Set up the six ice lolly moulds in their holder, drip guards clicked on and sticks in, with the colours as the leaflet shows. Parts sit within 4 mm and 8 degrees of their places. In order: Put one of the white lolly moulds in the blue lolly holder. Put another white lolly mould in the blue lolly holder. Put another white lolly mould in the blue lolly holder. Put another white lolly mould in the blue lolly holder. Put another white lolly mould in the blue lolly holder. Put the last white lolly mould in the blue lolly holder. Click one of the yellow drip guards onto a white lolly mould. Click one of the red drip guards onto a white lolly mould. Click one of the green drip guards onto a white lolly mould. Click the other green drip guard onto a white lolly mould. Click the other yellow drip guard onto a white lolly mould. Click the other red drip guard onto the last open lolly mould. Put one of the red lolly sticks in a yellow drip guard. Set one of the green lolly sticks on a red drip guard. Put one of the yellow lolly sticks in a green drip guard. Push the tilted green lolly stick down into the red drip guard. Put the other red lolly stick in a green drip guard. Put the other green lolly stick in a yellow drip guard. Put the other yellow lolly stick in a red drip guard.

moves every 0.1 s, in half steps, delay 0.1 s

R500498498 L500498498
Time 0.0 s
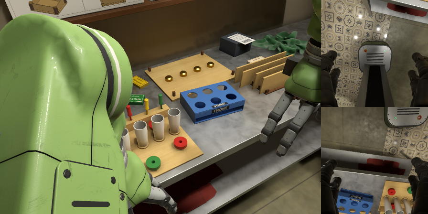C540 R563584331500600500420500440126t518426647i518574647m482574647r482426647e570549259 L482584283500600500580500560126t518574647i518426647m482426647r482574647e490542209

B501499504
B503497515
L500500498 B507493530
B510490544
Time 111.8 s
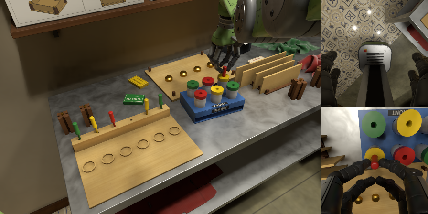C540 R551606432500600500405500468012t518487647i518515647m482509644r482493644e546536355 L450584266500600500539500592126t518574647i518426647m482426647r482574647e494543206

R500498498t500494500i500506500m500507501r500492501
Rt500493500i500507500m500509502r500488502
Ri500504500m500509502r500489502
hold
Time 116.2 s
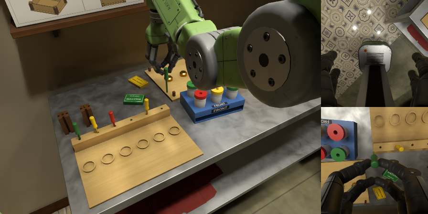C540 R499588409500600501409500459008t518489646i518513646m482506644r482494644e523547337 L450584266500600500539500592126t518574647i518426647m482426647r482574647e494543206

R597478542500506500500t500508497i500489496m500496499r500504499
R600490545500508498500t500504499i500494498m500501501r500499501
R601498543500508498500i500495499m500501501r500498501
R599500542500506500500i500495498r500499500
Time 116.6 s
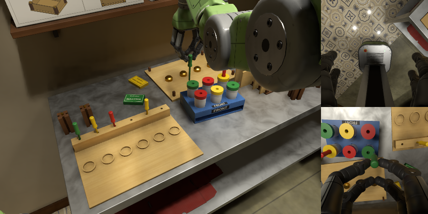C540 R520585418500600500407500464009t518488647i518513647m482507645r482493645e531542344 L450584266500600500539500592126t518574647i518426647m482426647r482574647e494543206

R582510533500504500500t500505498
R557518523502504498500m500500499
R531516511
R512506502t500505498i500493497m500499499r500502499
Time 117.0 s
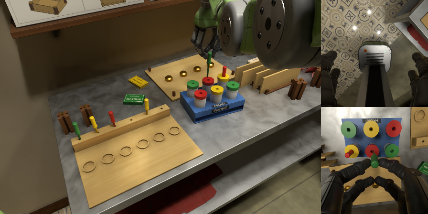C540 R535588425500600499406500467009t518488647i518514647m482507645r482492645e539539349 L450584266500600500539500592126t518574647i518426647m482426647r482574647e494543206

Rt500504498i500494498m500501500r500501500
Ri500495498r500499500
hold
R500502498i500494498m500499500r500499500
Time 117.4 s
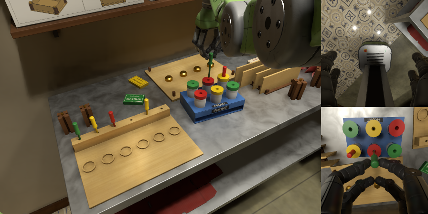C540 R536588426500600500406500467010t518488647i518514646m482508645r482492645e539540349 L450584266500600500539500592126t518574647i518426647m482426647r482574647e494543206

R500508500i500493498r500501500
R500512500t500505498m500498499r500502499
R500516498
R501512496m500499500
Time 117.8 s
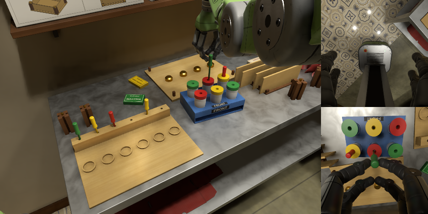C540 R536591426500600500406500467009t518488646i518514647m482507644r482492644e539540350 L450584266500600500539500592126t518574647i518426647m482426647r482574647e494543206

R501506496i500493497m500499500
Rt500505498i500491496m500497499r500503499
Rt500506498i500489496m500495498r500504499
Rt500508497i500488495m500494497r500506497
R502514498t500509497i500486495m500493497r500508497
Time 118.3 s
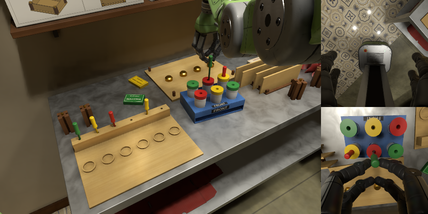C540 R535592426500600500406500467008t518489646i518513646m482507644r482493644e539540350 L450584266500600500539500592126t518574647i518426647m482426647r482574647e494543206

R502538498t500509496i500485494m500492496r500508496
R500558498
R500554502t500495502i500505503m500505503r500495503
R500542500t500489502i500511503m500511503r500489503
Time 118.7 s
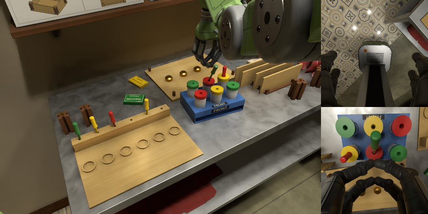C540 R536599426500600500406500467000t518494644i518506644m482506644r482494644e539541350 L450584266500600500539500592126t518574647i518426647m482426647r482574647e494543206

R502524498t500486502i500515502m500515502r500485502
R503510496t500489501i500512501r500488501
hold
hold
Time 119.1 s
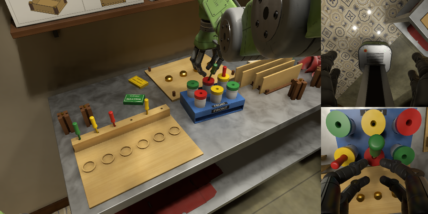C540 R536606427500600500406500467022t518480647i518519646m482519646r482481646e539542349 L450584266500600500539500592126t518574647i518426647m482426647r482574647e494543206

hold
hold
R500474498
R497450495
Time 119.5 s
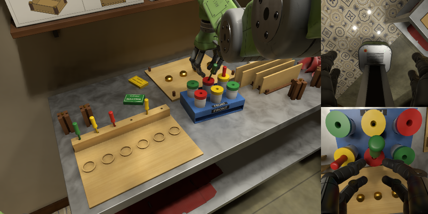C540 R536606427500600500406500467027t518478647i518521646m482521646r482479647e539543349 L450584266500600500539500592126t518574647i518426647m482426647r482574647e494543206

R474442484500498500500
R448450469498494500500t500502500i500499500m500499500r500501500
R425466460498494500500t500504499i500495499m500495499r500505499
R414482456500494500500t500501500i500499500m500499500r500501500
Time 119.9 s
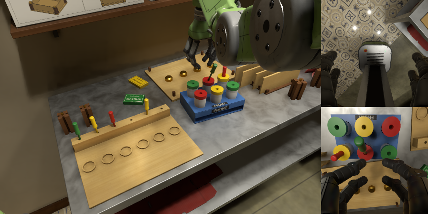C540 R528595423500600501406501465025t518479647i518521646m482521646r482479647e536543347 L450584266500600500539500592126t518574647i518426647m482426647r482574647e494543206

R408492453500494500500
R408496453498494502500
R410498453498494502500
R410500453498494500500
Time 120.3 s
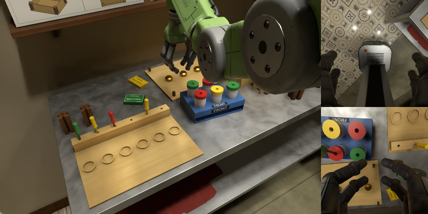C540 R508593414500600501408501461024t518480647i518520646m482520646r482480646e528547341 L450584266500600500539500592126t518574647i518426647m482426647r482574647e494543206

R412506453500494500500
R412510453500494502500
R414522454500494502500
R424532459
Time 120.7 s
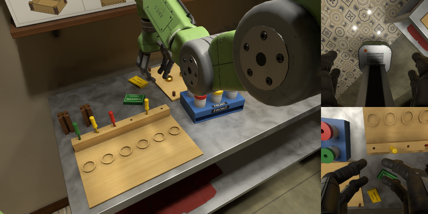C540 R489595405501600500410501457024t518480647i518520646m482520646r482480646e520549336 L450584266500600500539500592126t518574647i518426647m482426647r482574647e494543206

R448540471500496502500
R472540483
R491524492
hold
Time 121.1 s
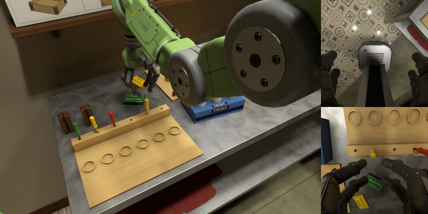C540 R479604400500600500411500455024t518480647i518520646m482520646r482480646e516551333 L450584266500600500539500592126t518574647i518426647m482426647r482574647e494543206

hold
hold
R505518495
R507538493
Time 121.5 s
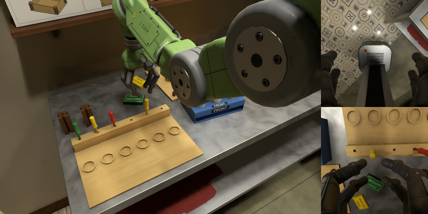C540 R479605400500600500411500455024t518480647i518520646m482520646r482480646e516552332 L450584266500600500539500592126t518574647i518426647m482426647r482574647e494543206

R507542495
R504532499t500503500i500498500m500498500r500503500
R502518498t500505500i500496500m500496500r500505500
R503508496t500505500i500495500
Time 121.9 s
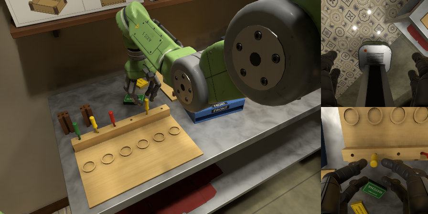C540 R480613399500600500411500455022t518481647i518519646m482519646r482481647e517554331 L450584266500600500539500592126t518574647i518426647m482426647r482574647e494543206

Rt500505500i500495500m500496500r500505500
Rt500505500i500495500m500496500r500505500
R500498498i500495500m500496500
R500494498t500501500i500499500m500498500r500501500
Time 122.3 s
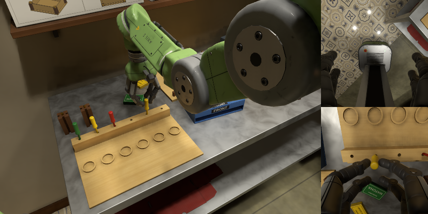C540 R480614399500600500411500455011t518487647i518515647m482514646r482487647e517554331 L450584266500600500539500592126t518574647i518426647m482426647r482574647e494543206

R500472498t500509496i500487495m500490496r500511495
R502446498500502500500t500516492i500478489m500481491r500520490
R504420499500504500500i500478489m500482491r500519490
R512404502500506498500t500514494i500480491m500488495r500512495
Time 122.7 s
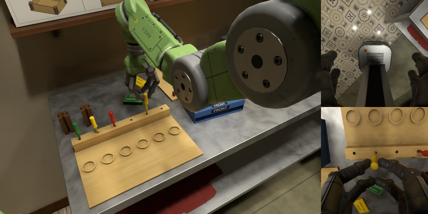C540 R480606399500600500410500455008t518489646i518513646m482507643r482495643e517553331 L450584266500600500539500592126t518574647i518426647m482426647r482574647e494543206

R530404513498506498500t500513495i500482492m500490496r500510496
R553416525498506500500t500512495m500491496r500509496
R573440536498506500500t500511495i500484493m500492496r500508496
R588464543498508500500t500510496i500486494m500493497r500506497
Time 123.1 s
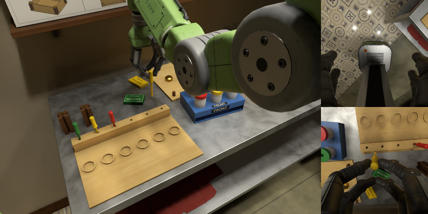C540 R488588403500600501409500459008t518489647i518513646m482507644r482495644e518548335 L450584266500600500539500592126t518574647i518426647m482426647r482574647e494543206

R594480548500508500500t500508497i500489496m500497499r500503499
R596492548500506500500t500505499i500493498m500501501r500499501
R596500548500506498500t500504499i500495499m500502501r500498501
R590506543500506498500i500494498
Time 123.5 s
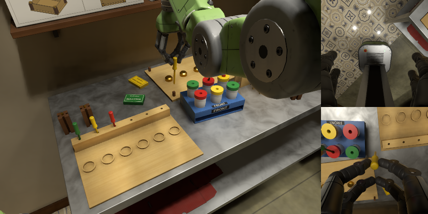C540 R508585414500600500407499464009t518488647i518514647m482508645r482494645e526544341 L450584266500600500539500592126t518574647i518426647m482426647r482574647e494543206

R570512532t500504498
R547518520502504500500
R523514508
hold
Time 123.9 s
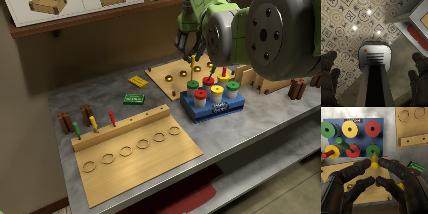C540 R521588421500600500405499467010t518488647i518514647m482509645r482493645e532542346 L450584266500600500539500592126t518574647i518426647m482426647r482574647e494543206

hold
hold
R504502499
R506508501
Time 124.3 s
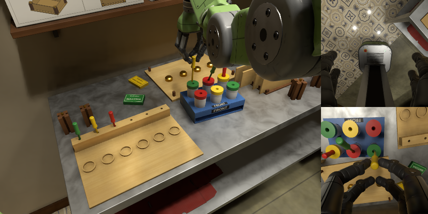C540 R521589421500600500405500467010t518488647i518514647m482509645r482493645e533543346 L450584266500600500539500592126t518574647i518426647m482426647r482574647e494543206

R504514501
R502516498
R502510498
hold
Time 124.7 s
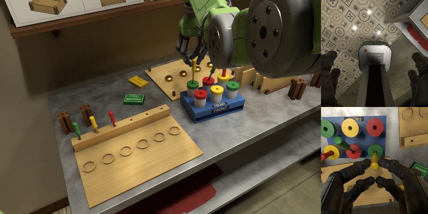C540 R522592421500600500405500467010t518488647i518514647m482509645r482493645e533543346 L450584266500600500539500592126t518574647i518426647m482426647r482574647e494543206

hold
R501498496
R501502496
R501524496
R500546498
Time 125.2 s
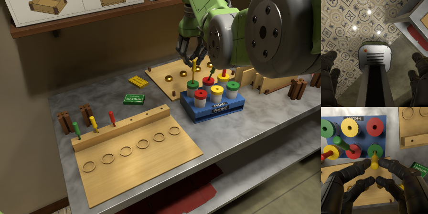C540 R522592421500600500405500467010t518488647i518514647m482509645r482493645e533543346 L450584266500600500539500592126t518574647i518426647m482426647r482574647e494543206

R500554498
R500548500t500503499i500495498
R500534498t500501500i500498500
R501518496t500499500i500501500
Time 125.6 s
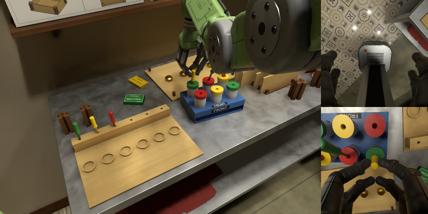C540 R522603422500600500405500467010t518488647i518514647m482509645r482493645e533546345 L450584266500600500539500592126t518574647i518426647m482426647r482574647e494543206

Rt500499500i500501500m500502500r500498500
R501500496t500498500i500502500m500503500r500497500
Rt500497500i500503500m500504500r500496500
Rt500494500i500506500m500506501r500493501
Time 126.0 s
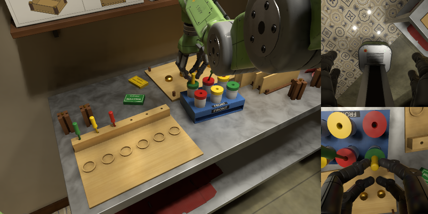C540 R521606421500600500405500467013t518486647i518515647m482510645r482492645e533546345 L450584266500600500539500592126t518574647i518426647m482426647r482574647e494543206

Rt500493499i500506499m500509501r500490501
Rr500491501
Ri500502500m500506501r500493501
hold
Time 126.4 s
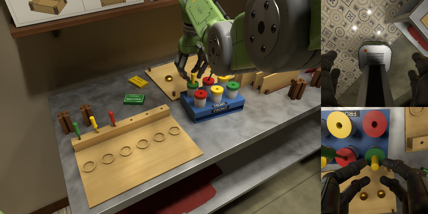C540 R521606422500600500405500467026t518479647i518521646m482518646r482483646e533546345 L450584266500600500539500592126t518574647i518426647m482426647r482574647e494543206

R501480496
R501458496t500501500i500498500m500499500r500501500
R503434496508500501500t500502500i500495499m500496499r500504499
R507416493517500505500t500501500i500498500m500499500r500501500
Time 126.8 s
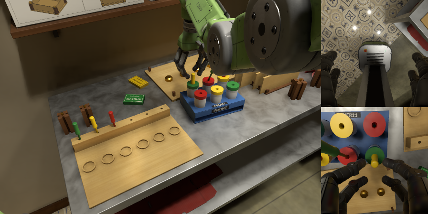C540 R521602421500600500405500467027t518478646i518522647m482521647r482479646e533546345 L450584266500600500539500592126t518574647i518426647m482426647r482574647e494543206

R523414481525500506500t500502499i500496499m500496499r500503499
R541422472529500509500t500500501i500501500m500501500r500499500
R559448463531500509500
R574478457531500509500t500500501m500502501r500498501
